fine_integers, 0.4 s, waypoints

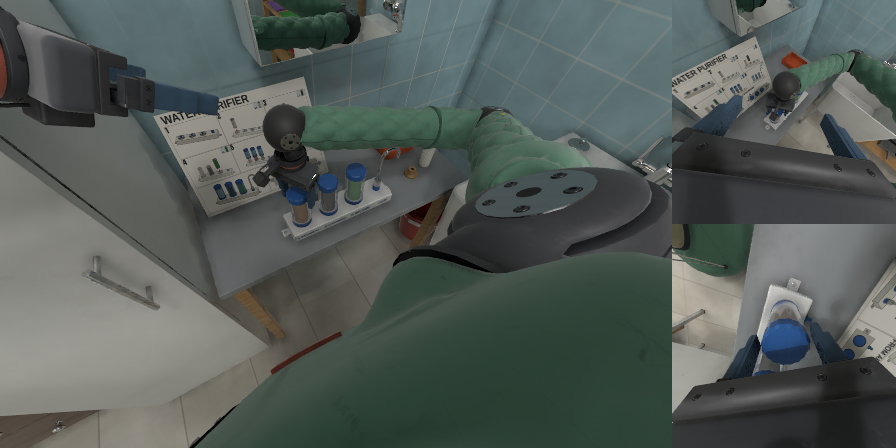R 514 -236 139, 0 0 -100, 92 38 0, 70. L 463 -75 504, 30 -75 -59, -93 -38 0, 110. Camera 117 -46 665, 43 -34 -83, -62 -79 0
51433,-23597,13892,-17453,-26086,-43,7000,46336,-7518,50369,20111,-13526,10198,11000

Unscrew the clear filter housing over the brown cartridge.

51506,-23548,13447,-17866,-25882,-13,7000,46323,-7490,50377,20101,-13522,10216,11000
